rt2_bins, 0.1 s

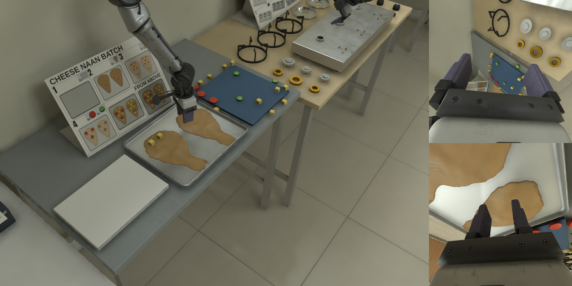R 282 -426 79, 0 0 -100, -100 -6 0, 39. L 156 247 292, -64 -31 -71, 64 30 -71, 94. Base. Camera 1310 -779 1065, -63 29 -72, 41 91 1

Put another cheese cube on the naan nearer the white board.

0 127 150 129 129 128 105 150 128 128 128 128 128 128 0 128 128 128
